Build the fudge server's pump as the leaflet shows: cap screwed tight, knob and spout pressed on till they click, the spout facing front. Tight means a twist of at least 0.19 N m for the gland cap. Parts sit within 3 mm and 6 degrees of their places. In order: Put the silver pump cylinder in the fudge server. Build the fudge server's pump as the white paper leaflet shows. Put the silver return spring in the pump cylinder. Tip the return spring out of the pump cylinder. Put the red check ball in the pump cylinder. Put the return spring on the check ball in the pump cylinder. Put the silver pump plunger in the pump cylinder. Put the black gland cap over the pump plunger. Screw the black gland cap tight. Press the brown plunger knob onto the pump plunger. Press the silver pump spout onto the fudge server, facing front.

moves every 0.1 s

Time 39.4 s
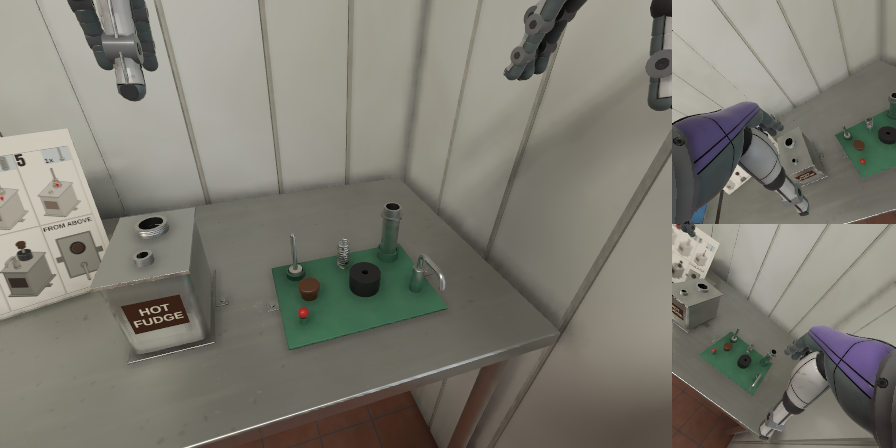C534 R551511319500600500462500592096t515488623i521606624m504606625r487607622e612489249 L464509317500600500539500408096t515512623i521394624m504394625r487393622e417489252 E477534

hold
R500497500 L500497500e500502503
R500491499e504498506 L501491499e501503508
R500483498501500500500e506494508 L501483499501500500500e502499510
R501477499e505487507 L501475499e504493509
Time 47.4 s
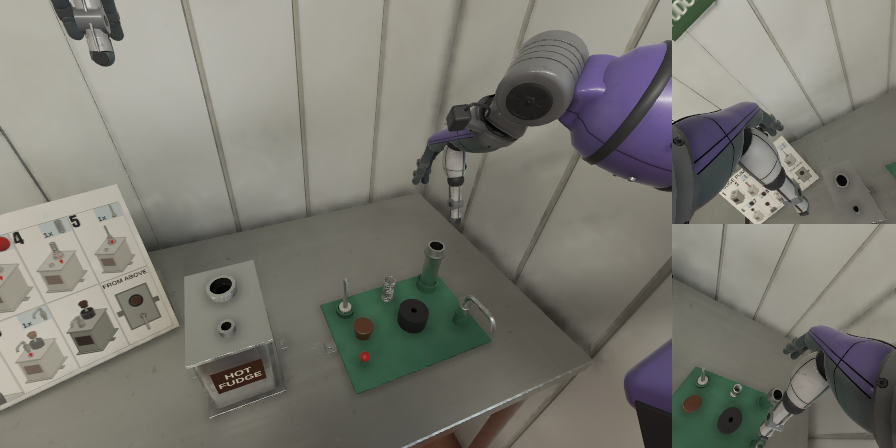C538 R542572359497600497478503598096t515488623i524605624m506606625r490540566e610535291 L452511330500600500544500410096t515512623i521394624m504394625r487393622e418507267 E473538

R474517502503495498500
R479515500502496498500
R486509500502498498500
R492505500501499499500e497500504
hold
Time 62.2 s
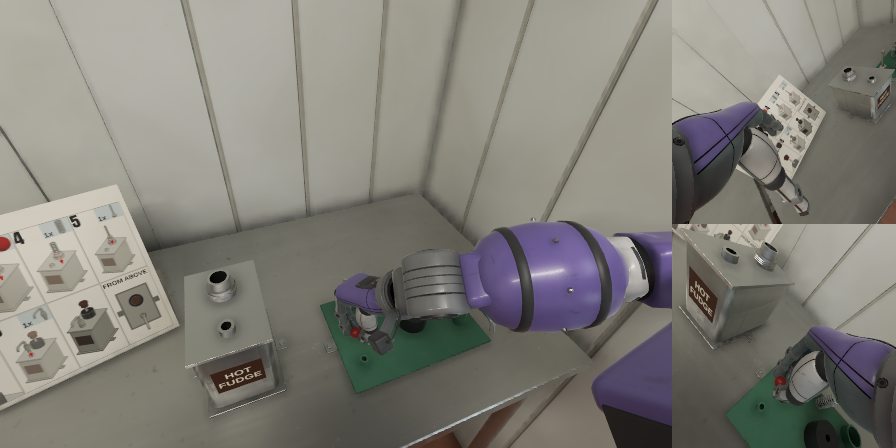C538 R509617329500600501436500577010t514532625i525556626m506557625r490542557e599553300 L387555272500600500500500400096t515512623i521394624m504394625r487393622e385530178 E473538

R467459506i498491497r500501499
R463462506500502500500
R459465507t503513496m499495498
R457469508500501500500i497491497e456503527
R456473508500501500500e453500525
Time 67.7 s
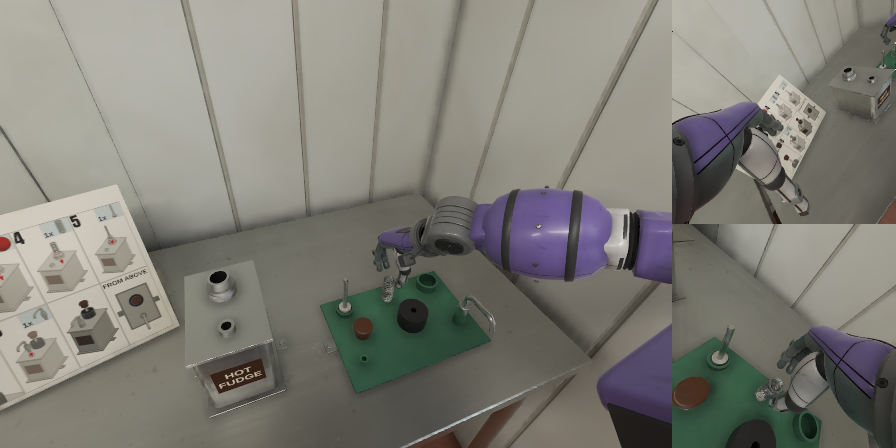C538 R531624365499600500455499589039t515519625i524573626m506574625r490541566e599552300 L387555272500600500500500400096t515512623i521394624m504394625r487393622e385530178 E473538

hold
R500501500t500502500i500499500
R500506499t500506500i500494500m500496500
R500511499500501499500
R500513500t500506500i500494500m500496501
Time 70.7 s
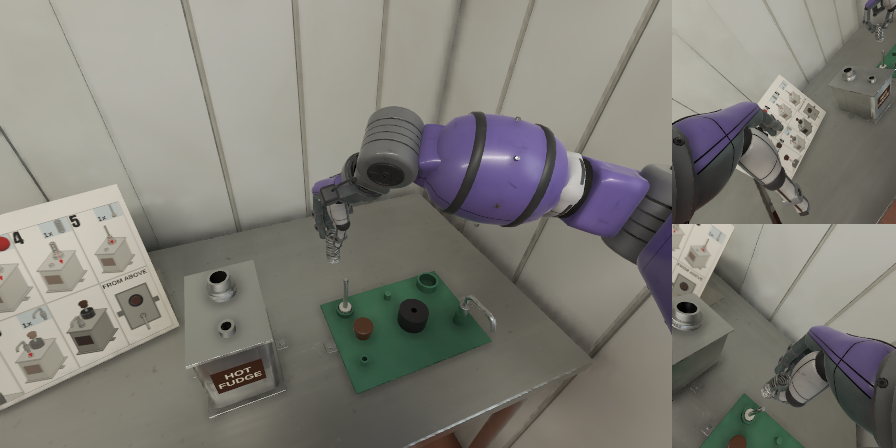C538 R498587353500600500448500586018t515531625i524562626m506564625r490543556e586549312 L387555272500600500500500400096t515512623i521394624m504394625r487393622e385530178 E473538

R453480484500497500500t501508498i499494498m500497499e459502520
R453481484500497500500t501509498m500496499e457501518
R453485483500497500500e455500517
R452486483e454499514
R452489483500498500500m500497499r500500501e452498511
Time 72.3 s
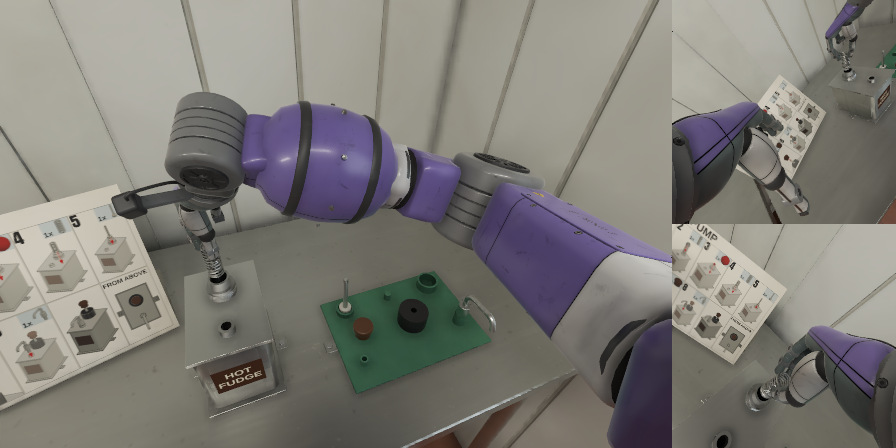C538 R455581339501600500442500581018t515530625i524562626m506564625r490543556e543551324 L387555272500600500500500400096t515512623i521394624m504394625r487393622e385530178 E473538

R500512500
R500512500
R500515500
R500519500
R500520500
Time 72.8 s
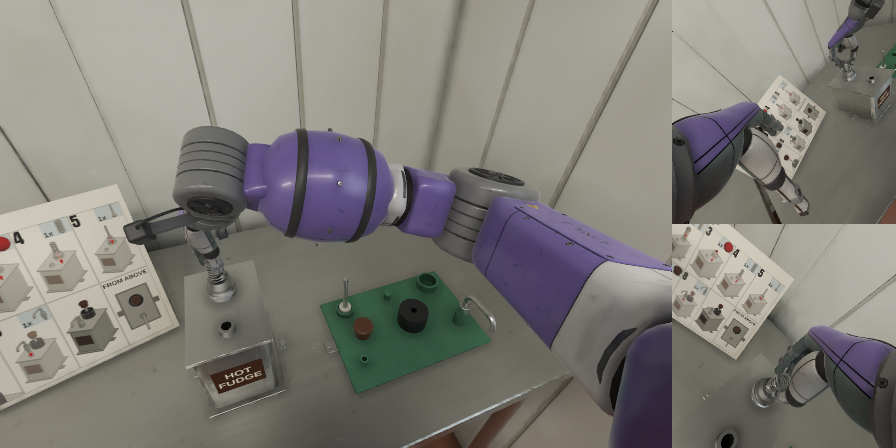C538 R455589339501600500442501581018t515530625i524562626m506564625r490543556e543555323 L387555272500600500500500400096t515512623i521394624m504394625r487393622e385530178 E473538

R500518500e503505498
R500511500
hold
hold
hold
Rt501507498i499496499m500498499
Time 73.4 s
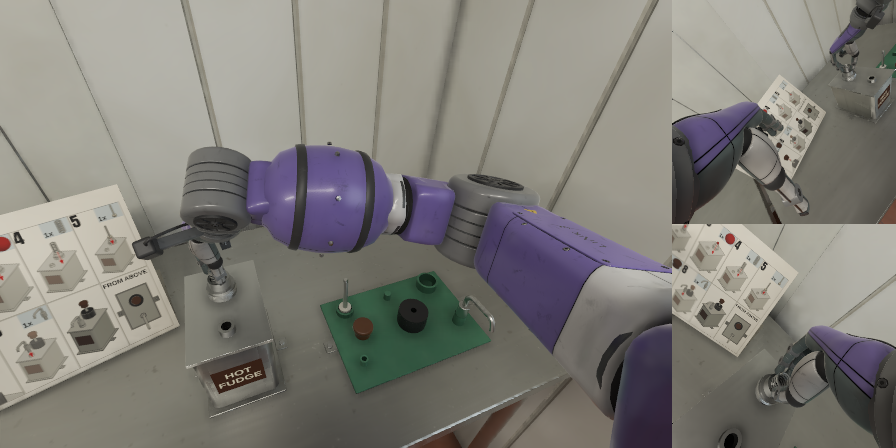C538 R455593339501600500442501581018t515530625i524562626m506564625r490543556e544556322 L387555272500600500500500400096t515512623i521394624m504394625r487393622e385530178 E473538

R500499500499499500500t500502500i500499500m500499500
Rt500499500i500501500m500501500
R500498500500499500500t500499500i500501500m500501500
R501490502t500498500i500502500m500502500
R502482507t500498500i500503500m500503500
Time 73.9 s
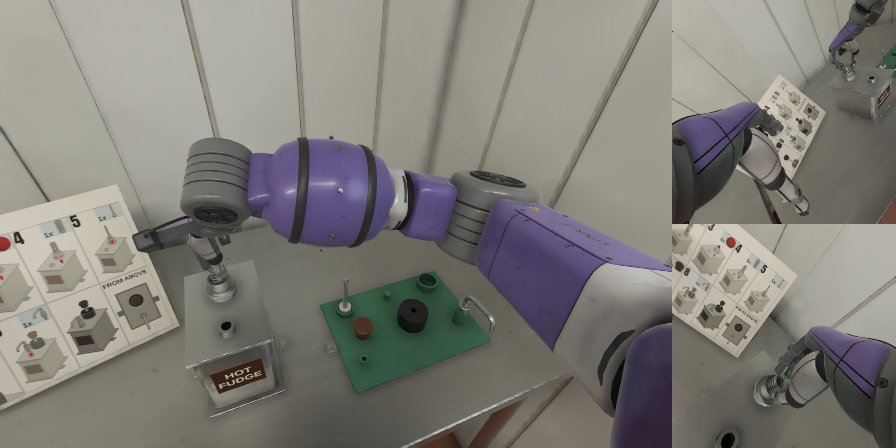C538 R455590340501600500441501581022t515528625i524564626m506565625r490543556e544555322 L387555272500600500500500400096t515512623i521394624m504394625r487393622e385530178 E473538

R505486521500503500500t500495500i500506500m500506500r500499501
R508494536500505500500t500491500i500511500m500510500r500498505
R510499544500506501500t500490500i500511500m500510500r500499505
R510500544500506501500m500506500r500499505
R509501536500506501500r500499505
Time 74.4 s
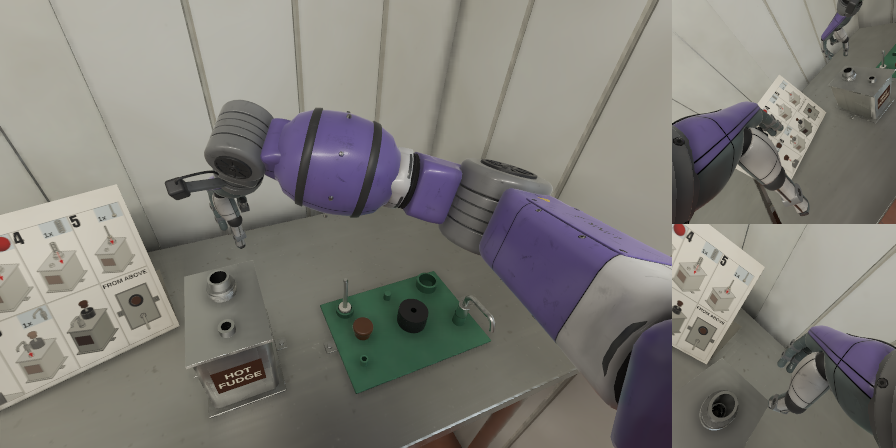C538 R460588359501600499448501586045t515517625i524577626m506577626r490541562e545552323 L387555272500600500500500400096t515512623i521394624m504394625r487393622e385530178 E473538

R507500527
R503500515501502500500r500499503
R501500505
hold
R500500500
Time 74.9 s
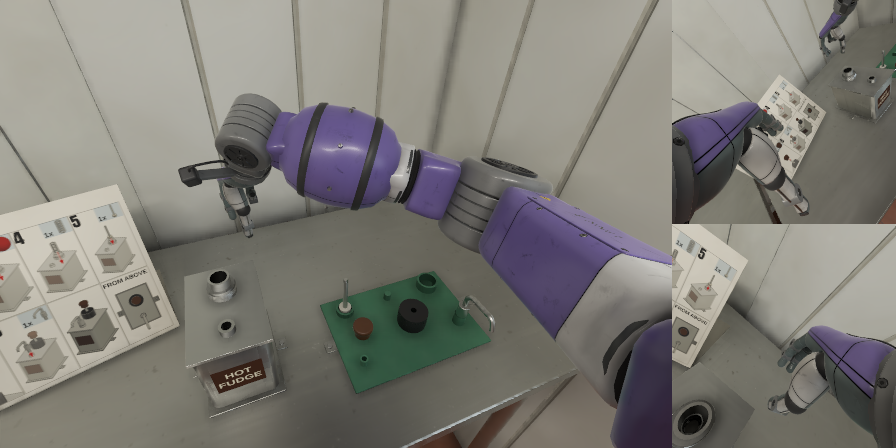C538 R461588364501600500451501587046t515516625i524577626m506577626r490540566e545552323 L387555272500600500500500400096t515512623i521394624m504394625r487393622e385530178 E473538

R500498500500501500500
R502490499500503500500
R505480499500505500500
R512472497500510500500e505485504
R519470495500515500500e508484504
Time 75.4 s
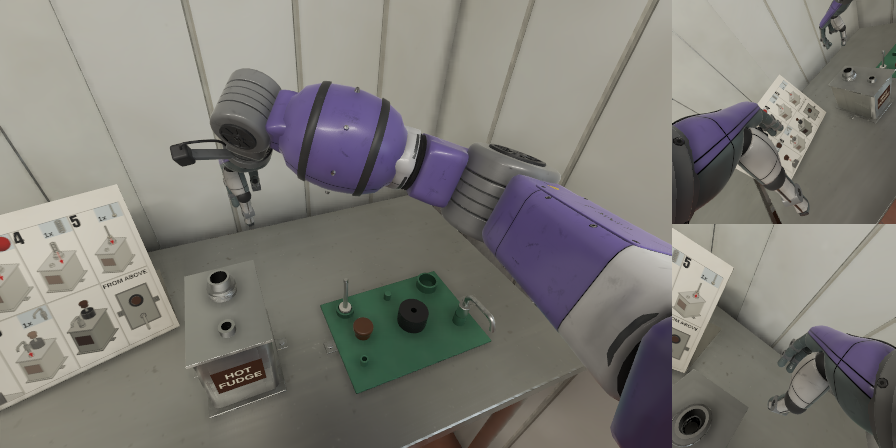C538 R464579363500600500461500592046t515516625i524577626m506577626r490540566e546548324 L387555272500600500500500400096t515512623i521394624m504394625r487393622e385530178 E473538

R526469494500518500500e510485503
R530471493500519500500
R532474492499519499500
R533476492499519499500
R535477492500519499500e515486500
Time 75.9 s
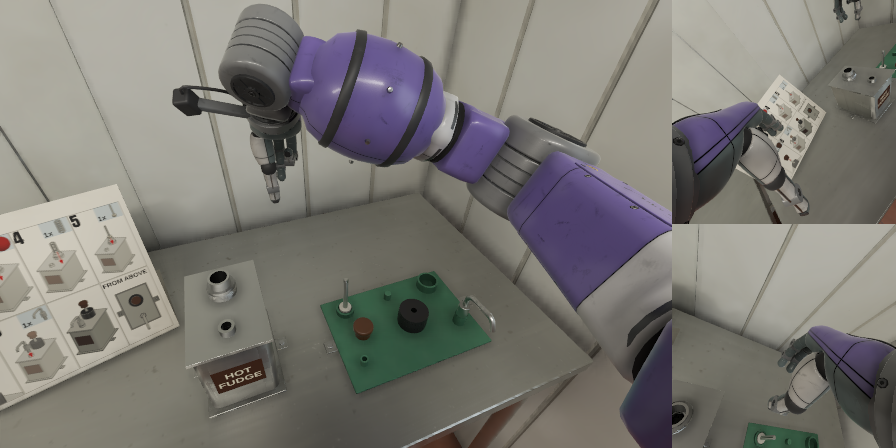C538 R481565359500600500494500600046t515516625i524577626m506577626r490540566e552542325 L387555272500600500500500400096t515512623i521394624m504394625r487393622e385530178 E473538

R535478492500519499500e518479499
R537479491500519499500e521473498
R537482491499519499500e522473497
R538484491499519500500e523474495
R539483491499519500500e524471493
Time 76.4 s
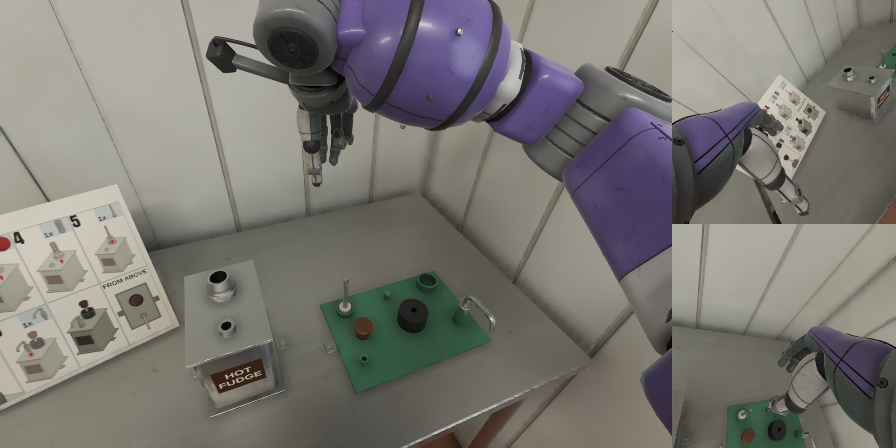C538 R500555354500600500528500596046t515516625i524577626m506577626r490540566e564530323 L387555272500600500500500400096t515512623i521394624m504394625r487393622e385530178 E473538

R540485491499519499500e527465489
R540488490499519499500e527464486
R538489490500518500500e525468484
R536494491499517500500e523474484
R529501494499512499500e520484487
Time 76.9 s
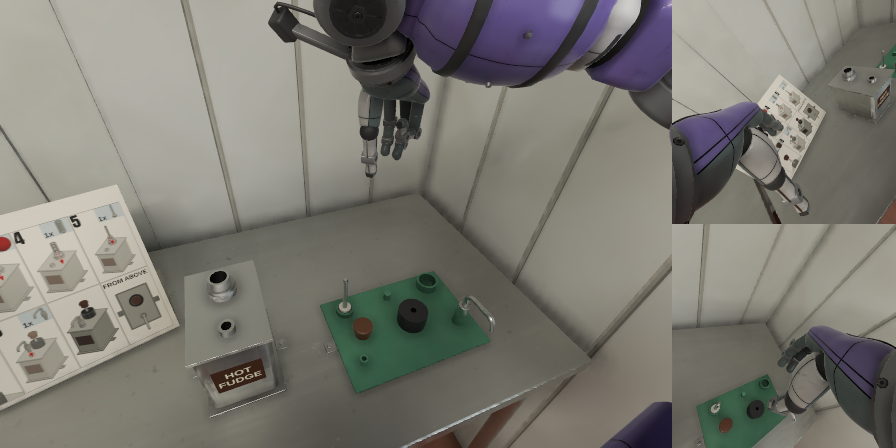C538 R519550349499600500557500582046t515516625i524577626m506577626r490540566e577514316 L387555272500600500500500400096t515512623i521394624m504394625r487393622e385530178 E473538

R520506496500507499500e515493491
R511506497
R503502499500501500500
hold
hold
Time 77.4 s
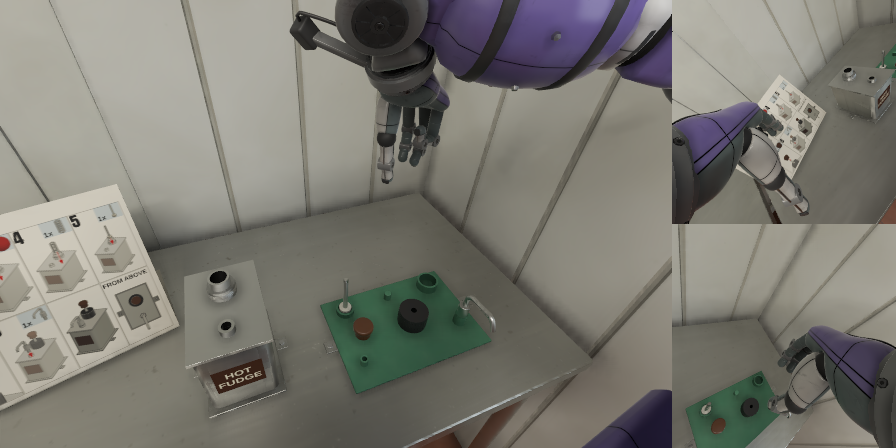C538 R524552348500600500561500579046t515516625i524577626m506577626r490540566e582512313 L387555272500600500500500400096t515512623i521394624m504394625r487393622e385530178 E473538

E502503
E517519
E543549
E571580
E588599
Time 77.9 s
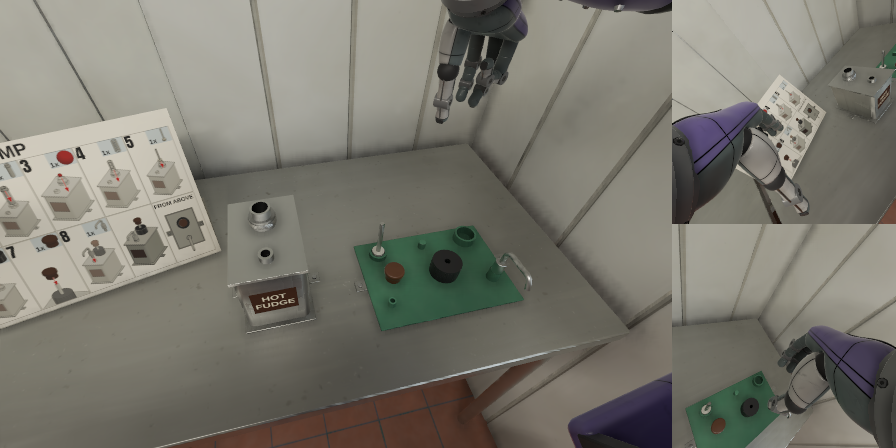C550 R546547344500600500574500567046t515516625i524577626m506577626r490540566e596507299 L397551295500600500481500402096t515512623i521394624m504394625r487393622e378526203 E484551

E587598
E566575
hold
hold
hold
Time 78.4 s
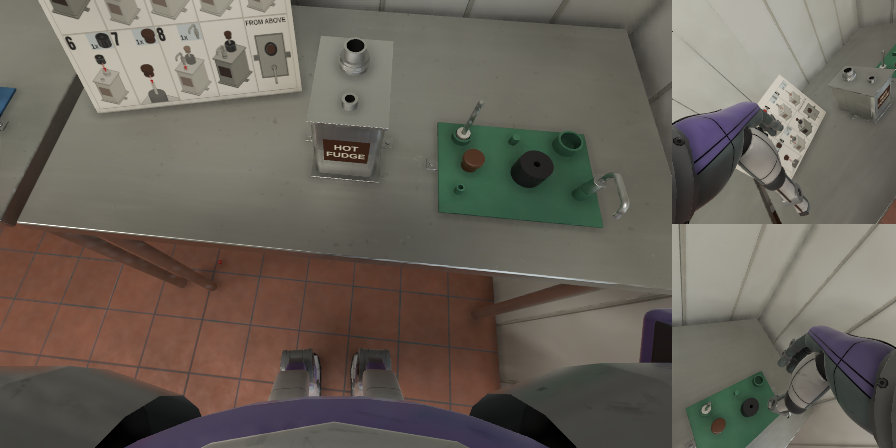C568 R575542333500600500590500544046t515516625i524577626m506577626r490540566e611502276 L419545326500600500455500411096t515512623i521394624m504394625r487393622e375520243 E500569

hold
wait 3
E498491
E493468
E486437
E481413
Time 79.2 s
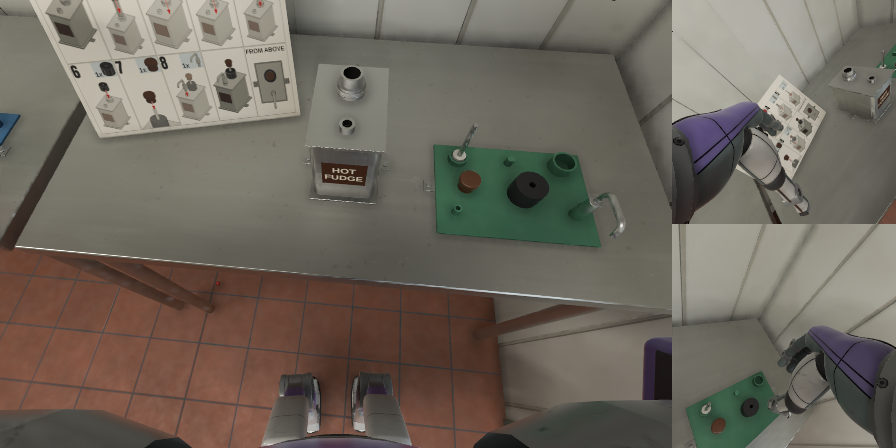C563 R573543332500600500589500546046t515516625i524577626m506577626r490540566e611503276 L417547323500600500457500410096t515512623i521394624m504394625r487393622e375522239 E499563

E480409
E484429
hold
hold
hold
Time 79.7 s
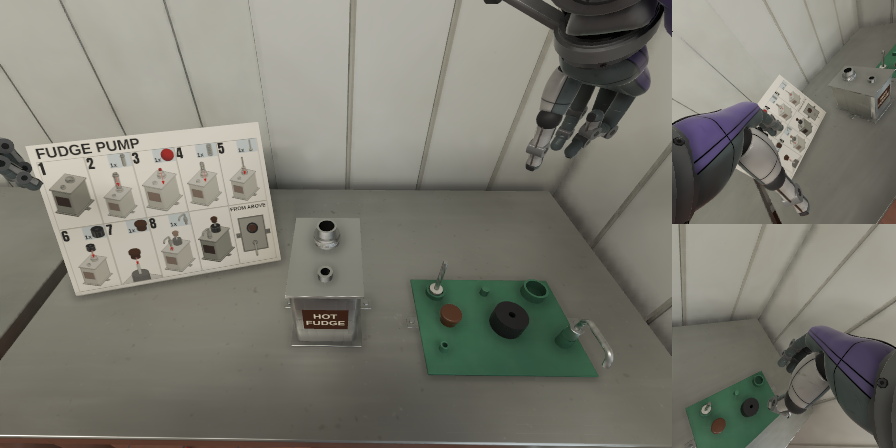C543 R565550333500600500585500552046t515516625i524577626m506577626r490540566e607510279 L410553311500600500464500407096t515512623i521394624m504394625r487393622e375528224 E494543

hold
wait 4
Li501500500r500508501
Li502500500m501500500r500538496
Lm502500500r502563471
Li502500500r502555450
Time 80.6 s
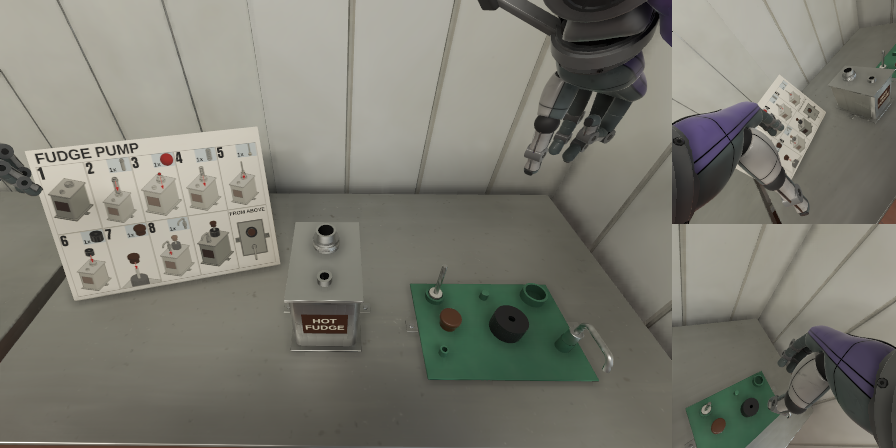C543 R565550333500600500585500552046t515516625i524577626m506577626r490540566e607510279 L410553311500600500464500407096t515512623i523395624m505394625r487431617e375529224 E494543

Lr503530453
Lr501506471
hold
Lr500499495
R496498501500499500500t500497500i499503500m500504500 L503501502499500498500t500495501i500509501m500506500
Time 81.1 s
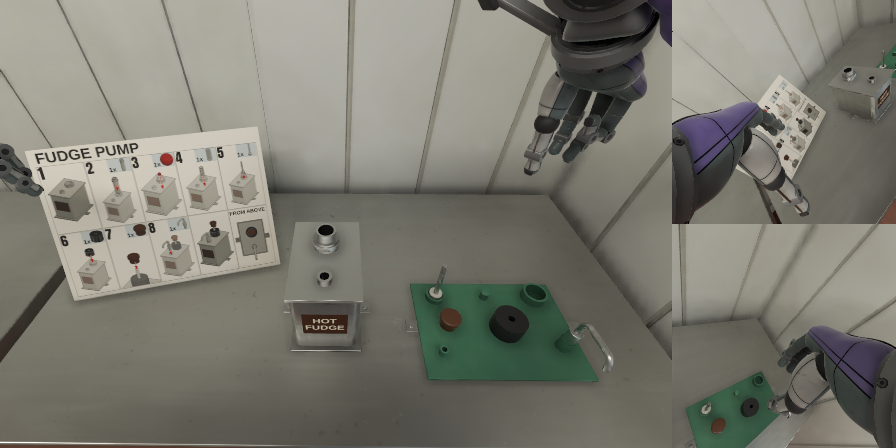C543 R565550333500600500585500552046t515516625i524577626m506577626r490540566e607510279 L410553311500600500464500407096t515512623i524395624m506394625r490460567e375529224 E494543

R488494503500497500500e492489504 L507503507498500494500t500489501i500514501m500511500
R478495505500493500500e487480505 L512507512497500490500t500489501i500514500m500512500
R470500507500487500500e484479506 L517509516496500486500t500487500i500511500m500512500
R465506508499484500500e482481508 L521510518495499484500t500489500i500505500m500511500
R463509509500482500500e482487510 L522510520495499483500t500494500i500504500m500505500
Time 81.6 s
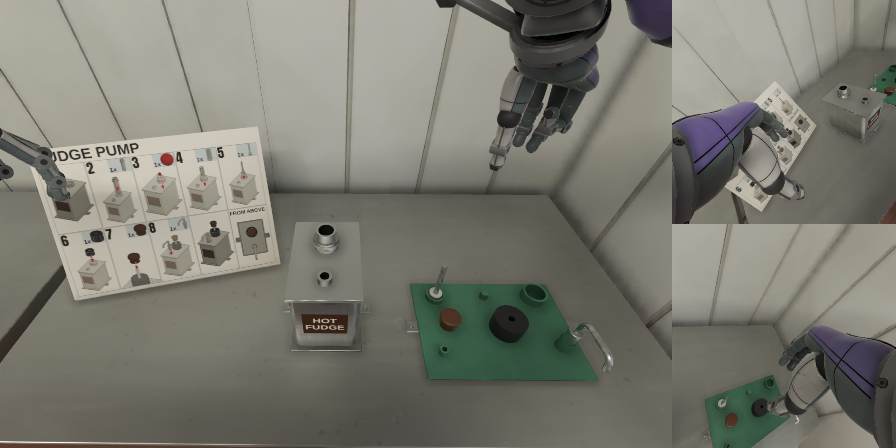C543 R553549336500600500575500566052t515513625i523580626m506581626r490540566e600502283 L418557317519598493464501407069t515496624i524413625m506410625r490460566e375530231 E494543

R463513509500481500500e484495512 L522512520495499483500i500501500m500501500
R462515508500481501500e484501514 L522512520495499483500t500492500i500505500m500503500r500500499
R463516508500482501500e484503514 L522511519495500483500t500498500i500501500m500502500r500501500
R465516508500482501500e486507514 L522511519495500483500t500493500i500504500m500504500r500500499
R465517508500481501500e486512515 L522511519494499483500t500502500i500498500m500501500r500500501
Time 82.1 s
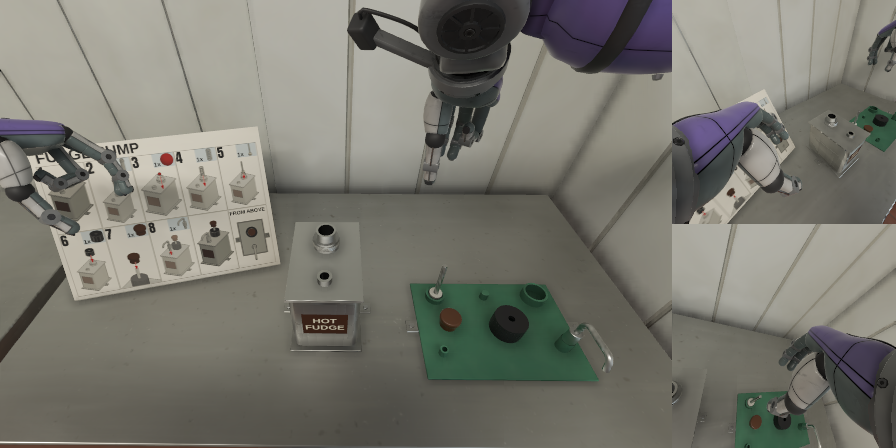C543 R534557340500600499549500587052t515513625i523580626m506581626r490540566e591501290 L431562327548586484465502406059t515490624i524416625m506414625r490460566e377534242 E494543

R465521508500481501500e487514515 L522514519494499483500
R466519509501481501500e485510513 L522511520495499483500i500498500
R466521508501481500500 L523513519495499483500
R467522508500482500500 L523513519494499483500
R468523507500482501500 L523512519494499483500
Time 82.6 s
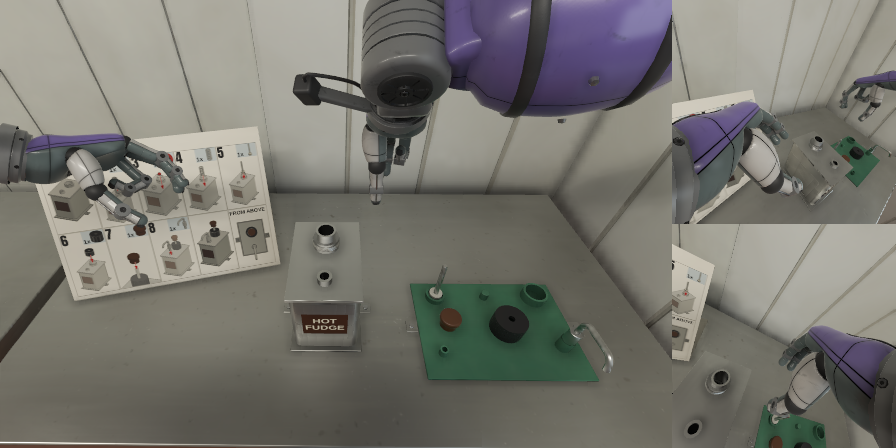C543 R516568345501600499517501599052t515513625i523580626m506581626r490540566e583507298 L444568336572565476467501406061t515491624i524415625m506415625r490460567e382542254 E494543

R469526507500482501500 L523513519495500483500
R471528507500482501500 L523513519495500484500
R475529506500482501500e489515508 L523512518494499484500
R478531505501482501500e490516507 L524513518494499483500
R484530504501485501500e493516505 L524513519494499483500e526531519
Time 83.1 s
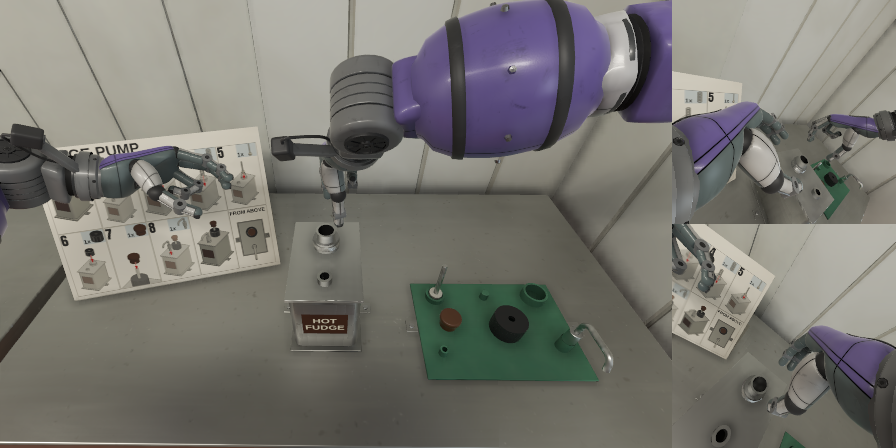C543 R501582348501600499484501599052t515513625i523580626m506581626r490540566e576516303 L457573346588538470468501405061t515491624i524415625m506415625r490460567e391554265 E494543

R491527503500490501500 L524514519494499483500e531536519
R496518502 L524513519494500483500e534536518
R499510500 L525513518494500483500e538534518
R500502499500500500500 L522512516495499485500e537528515
L517508512496499488500e532519511
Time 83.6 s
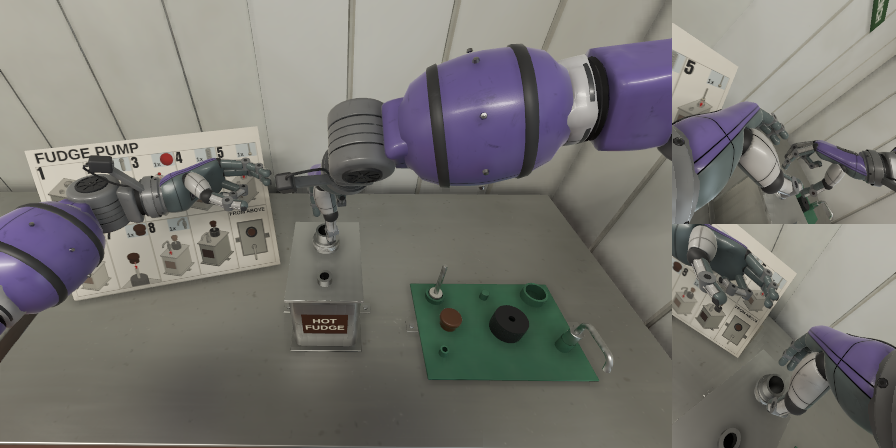C543 R498590349500600499475501597052t515513625i523580626m506581626r490540566e574520304 L470579355595507468468500405061t515491624i524415625m506415625r490460567e409571274 E494543

R500500500 L510506507498500493500e521511507
L505504503499500497500
hold
hold
hold
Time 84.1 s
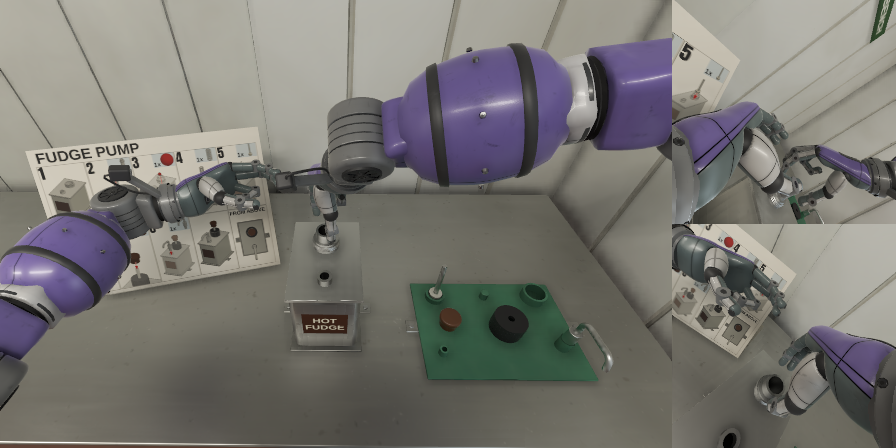C543 R498590349500600499475501597052t515513625i523580626m506581626r490540566e574520304 L473580357595500468468500405061t515491624i524415625m506415625r490460567e415574276 E494543

R501506500t500506500i500495500m500495500
R500512500
R500514500i500495500m500495500
R500511500t500506500i500494500m500495500
R500507500i500493500m500495500
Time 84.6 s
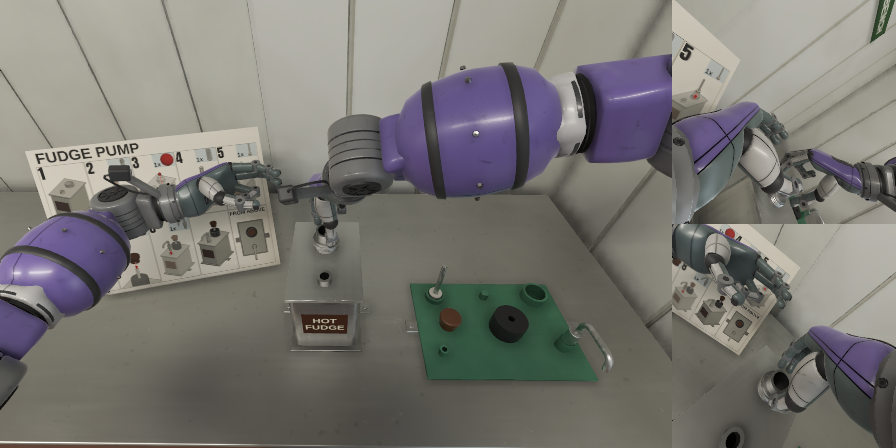C543 R498595349500600499475501597040t515519625i523574626m506575626r490540566e574523305 L473580357595500468468500405061t515491624i524415625m506415625r490460567e415574276 E494543

Rt500506500i500493500m500494500
Rt500506499i500493499m500494499
Rt500507499i500493499m500494499
Rt500501499i500498499m500495500
Rt500506499i500497499m500499500
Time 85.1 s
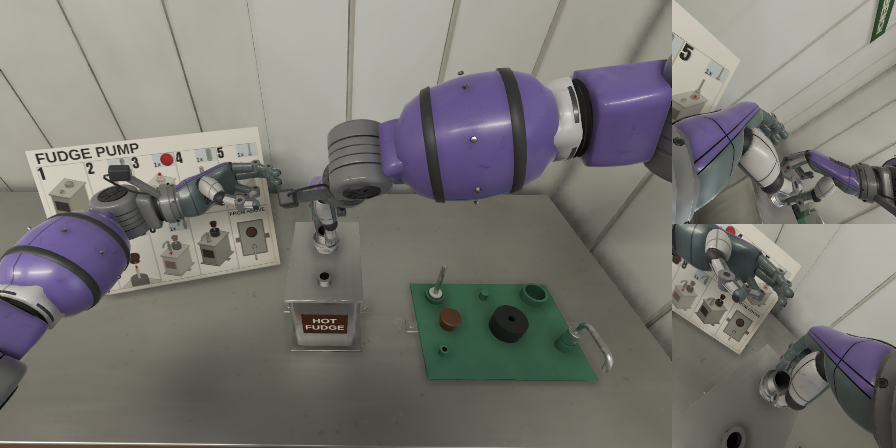C543 R498596349500600499475501597029t515524625i524567626m506568625r490540566e574524305 L473580357595500468468500405061t515491624i524415625m506415625r490460567e415574276 E494543

Rt501514496i499493498m500496498r500500498
Rt502522494i499490497m500493496r500500497
Rt502517496i499491498m500494498
Rm500494498r500500497
Rr500500497
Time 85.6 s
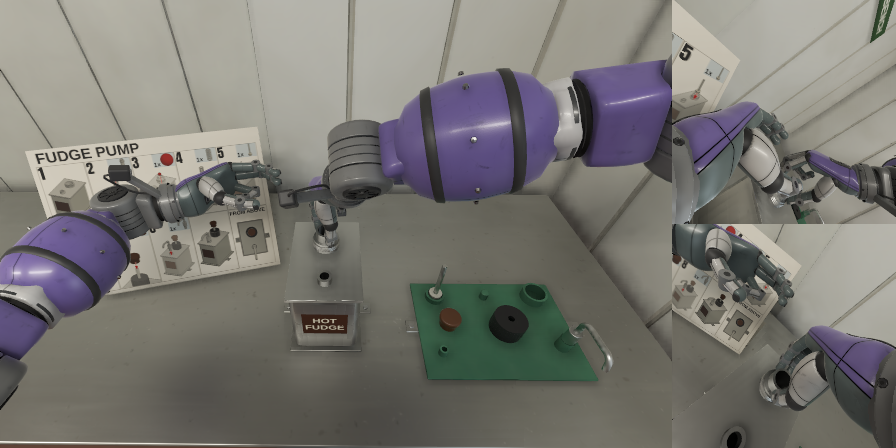C543 R498596349500600499475501597027t515526624i524567625m506567625r490540563e574524305 L473580357595500468468500405061t515491624i524415625m506415625r490460567e415574276 E494543

hold
Rr500500497
hold
Rr500501497
hold
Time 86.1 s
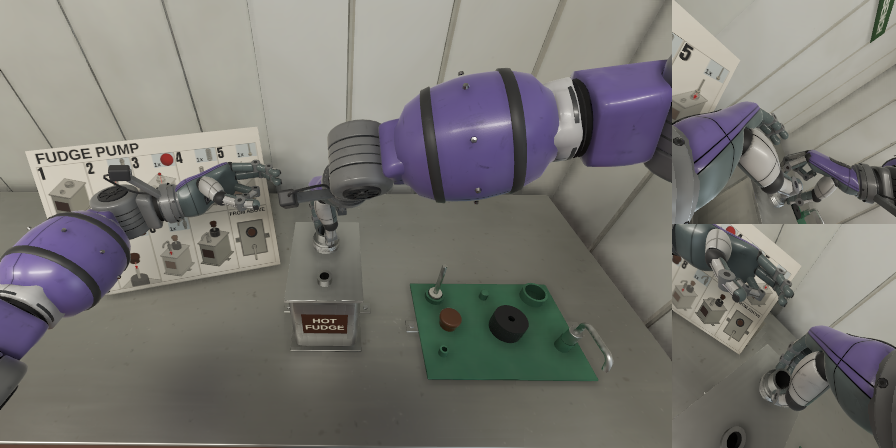C543 R498596349500600499475501597027t515526624i524567626m506567625r490541558e574524305 L473580357595500468468500405061t515491624i524415625m506415625r490460567e415574276 E494543

R500498500
R500492500r500501499
R500483500
R500473500t503516496m500493498r500501499
R500466500t503517495i498489497r500501499e503480496 L501500500
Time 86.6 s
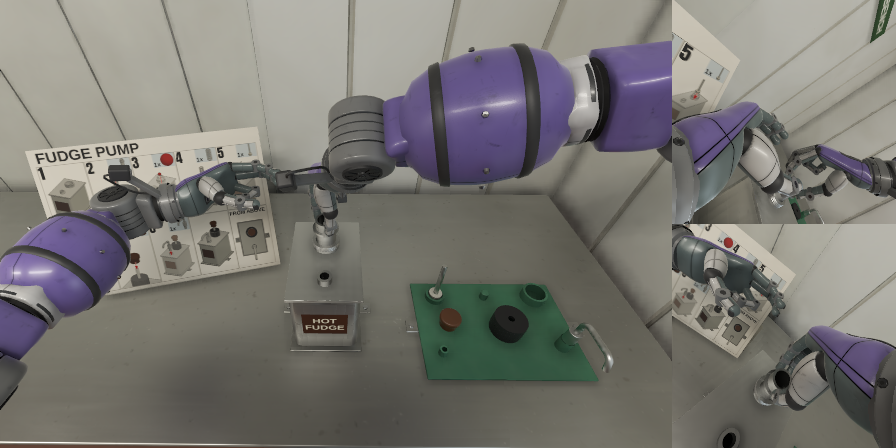C543 R498588349500600499475501597026t515526624i524567626m506567625r490542556e575521304 L473580357595500468468500405061t515491624i524415625m506415625r490460567e415574276 E494543

R500463500t503519495i498488497m500492497e502478495 L506500498
R500464500t502522493i498487496m500491496e502480495 L511500496
R500465500e502482495 L513500495
R500466501e502483495 L514501496
R500470501m500492497 L514499496
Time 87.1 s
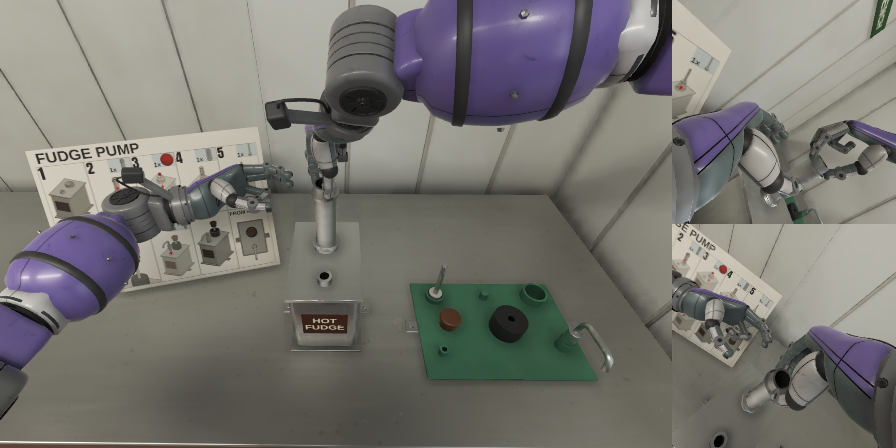C543 R498570349500600499475501597026t515526624i524567625m506567625r490543556e576511302 L479580356595500468468500405061t515491624i524415625m506415625r490460567e415576275 E494543

R500476500 L513500496
R500487499 L508500497
hold
L500500500
hold
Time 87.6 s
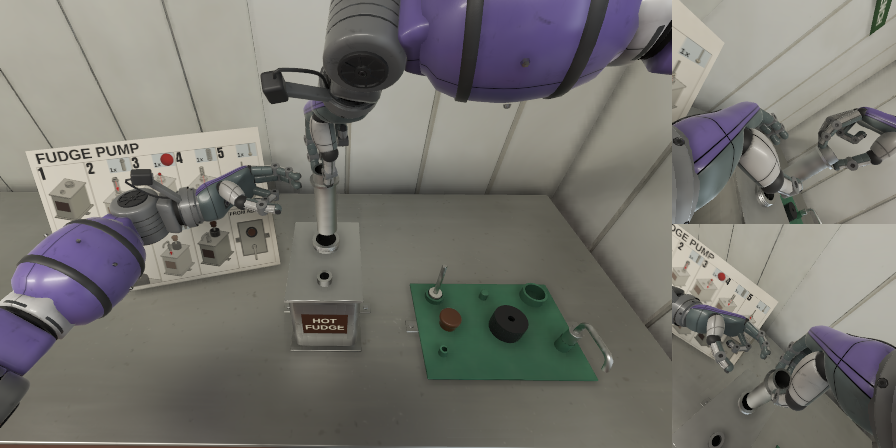C543 R498565349500600499475501597026t515526624i524567626m506567625r490543556e576508301 L481580354595500468468500405061t515491624i524415625m506415625r490460567e415577274 E494543

L501500500t500497500i500503500m500503500
R500499500 L508500498t500495500i500505500m500505500
L516500495t500495500i500505500
L521500494t500495500i500505500m501505500
L521500494t500496500i500505500m501505500
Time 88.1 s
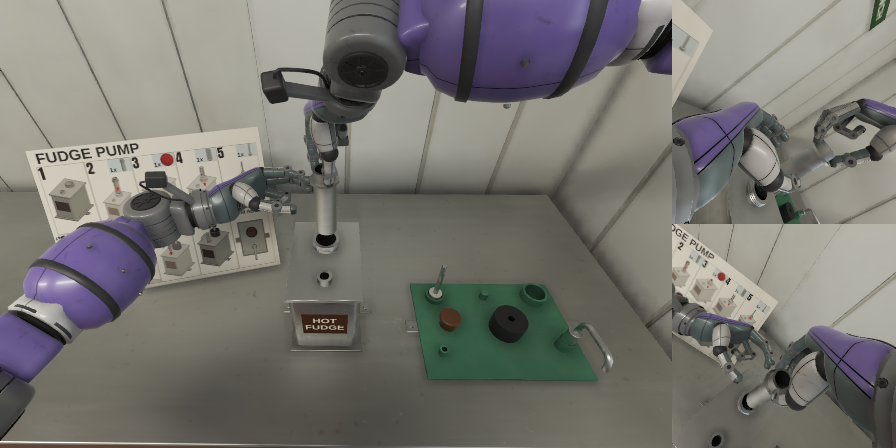C543 R498565349500600499475501597026t515526624i524567626m506567625r490543556e576508301 L488580353595500468468500405050t515486624i524421625m506421625r490460567e416578273 E494543

L521500494t500496500i500505500m500505500
L521500494t500496500i500505500m500505500
L519500494t500496500i500505500m500505500
Rt504521494 L516500495t500496500i500505500m500505500
L509500497t500496500i500505500m500505500
